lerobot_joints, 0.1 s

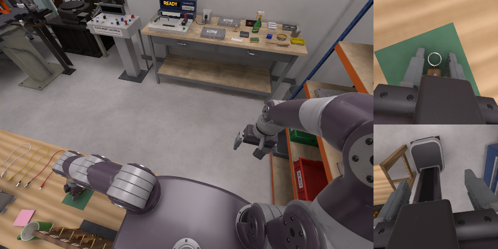R joints -8 -3 12 129 0 42 8, 314 -151 1271, 0 0 -100, 0 -100 0, 94. L joints 86 104 -2 52 104 -32 -49, -18 705 842, -50 29 -82, 51 86 -1, 38. Torso joints 938. Base. Camera 9 22 1803, 55 15 -82, 26 -97 0
{"right_j1.pos": -8.1, "right_j2.pos": -3.2, "right_j3.pos": 12.0, "right_j4.pos": 129.0, "right_j5.pos": 0.1, "right_j6.pos": 42.3, "right_j7.pos": 8.0, "right_grip.pos": 100, "left_j1.pos": 85.9, "left_j2.pos": 104.2, "left_j3.pos": -1.9, "left_j4.pos": 51.7, "left_j5.pos": 104.4, "left_j6.pos": -32.1, "left_j7.pos": -48.6, "left_grip.pos": 41, "t1.pos": 938.3, "forward.pos": 0.0, "left.pos": 0.0, "turn_left.pos": 0.0}

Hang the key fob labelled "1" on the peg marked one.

{"right_j1.pos": -8.0, "right_j2.pos": -3.2, "right_j3.pos": 12.0, "right_j4.pos": 129.0, "right_j5.pos": 0.1, "right_j6.pos": 42.3, "right_j7.pos": 8.0, "right_grip.pos": 100, "left_j1.pos": 85.8, "left_j2.pos": 102.8, "left_j3.pos": -1.3, "left_j4.pos": 53.1, "left_j5.pos": 103.7, "left_j6.pos": -32.1, "left_j7.pos": -47.7, "left_grip.pos": 41, "t1.pos": 938.4, "forward.pos": 0.2, "left.pos": 0.0, "turn_left.pos": 0.0}
